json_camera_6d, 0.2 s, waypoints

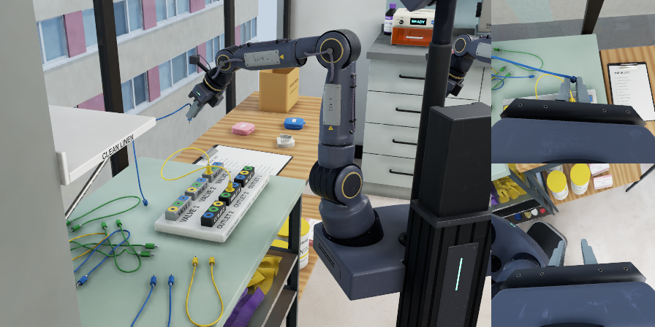R 591 -172 1823, -32 78 54, 50 -35 79, 30. L -158 -148 1705, -53 62 59, 50 -33 80, 11. Base. Camera 788, -1 -92 -40
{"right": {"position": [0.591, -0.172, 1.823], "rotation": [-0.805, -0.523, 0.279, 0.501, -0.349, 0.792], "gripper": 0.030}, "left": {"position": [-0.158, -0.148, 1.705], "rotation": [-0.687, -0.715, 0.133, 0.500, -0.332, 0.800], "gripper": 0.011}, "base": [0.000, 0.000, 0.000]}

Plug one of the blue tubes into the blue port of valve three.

{"right": {"position": [0.591, -0.172, 1.823], "rotation": [-0.805, -0.523, 0.279, 0.501, -0.349, 0.792], "gripper": 0.030}, "left": {"position": [-0.123, -0.116, 1.745], "rotation": [-0.690, -0.700, 0.184, 0.545, -0.335, 0.768], "gripper": 0.000}, "base": [0.000, 0.000, 0.000]}
